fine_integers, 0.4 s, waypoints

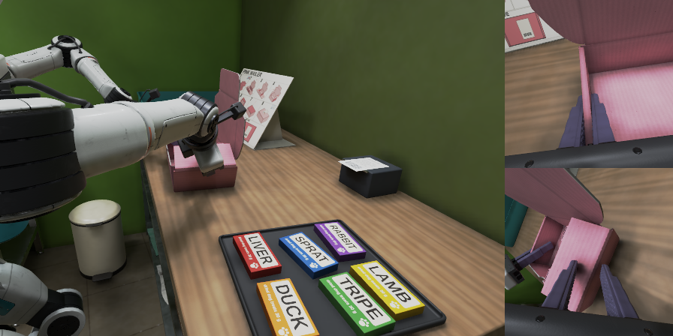R 511 -141 87, 37 68 -63, 8 -70 -71, 40. L 568 126 30, 75 -18 -63, -24 -97 0, 9. Base. Camera 224 -789 358, 51 78 -37, 85 -53 5
51136,-14064,8707,-22971,937,-4881,3976,56840,12562,3006,27306,-3319,12919,903,0,0,0

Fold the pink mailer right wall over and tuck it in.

50875,-10561,8262,-23896,1124,-4771,3966,56622,12747,454,27341,-3300,12837,66,-8,-9,-4
